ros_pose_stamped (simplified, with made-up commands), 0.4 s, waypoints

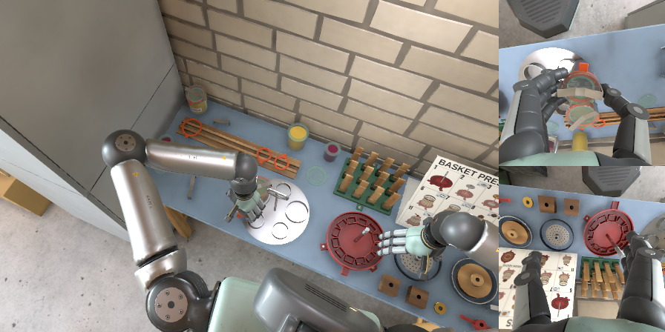R 351 -291 268, -1 0 -100, 0 100 0, 126, tips 0 -75 145, 23 74 147, 0 74 147, -23 74 147. L 408 188 128, 0 1 -100, 38 93 1, 58, tips 0 36 145, 23 -29 146, 0 -39 147, -23 -29 146. Base. Camera 50 68 1291, 40 11 -91, 24 -97 -1
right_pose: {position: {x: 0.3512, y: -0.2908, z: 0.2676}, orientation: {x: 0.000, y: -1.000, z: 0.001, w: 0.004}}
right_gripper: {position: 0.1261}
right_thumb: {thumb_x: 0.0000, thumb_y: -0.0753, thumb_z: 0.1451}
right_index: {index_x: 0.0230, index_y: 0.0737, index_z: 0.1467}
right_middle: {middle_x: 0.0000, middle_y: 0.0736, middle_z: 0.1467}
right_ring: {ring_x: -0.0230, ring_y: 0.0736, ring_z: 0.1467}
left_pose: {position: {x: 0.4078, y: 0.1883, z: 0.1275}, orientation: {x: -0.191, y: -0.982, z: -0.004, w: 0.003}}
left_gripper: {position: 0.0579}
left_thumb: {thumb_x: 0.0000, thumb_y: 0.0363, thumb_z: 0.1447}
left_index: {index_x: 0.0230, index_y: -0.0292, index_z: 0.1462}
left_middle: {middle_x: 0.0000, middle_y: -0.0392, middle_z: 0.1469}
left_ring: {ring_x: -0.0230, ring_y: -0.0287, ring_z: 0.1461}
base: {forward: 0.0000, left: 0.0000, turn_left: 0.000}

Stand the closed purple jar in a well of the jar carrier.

right_pose: {position: {x: 0.3512, y: -0.2915, z: 0.2668}, orientation: {x: 0.000, y: -1.000, z: 0.001, w: 0.004}}
left_pose: {position: {x: 0.4079, y: 0.1466, z: 0.1220}, orientation: {x: -0.139, y: -0.990, z: 0.001, w: 0.002}}
left_gripper: {position: 0.0431}
left_thumb: {thumb_x: 0.0000, thumb_y: 0.0241, thumb_z: 0.1427}
left_index: {index_x: 0.0230, index_y: -0.0259, index_z: 0.1458}
left_middle: {middle_x: 0.0000, middle_y: -0.0244, middle_z: 0.1447}
left_ring: {ring_x: -0.0230, ring_y: -0.0267, ring_z: 0.1459}
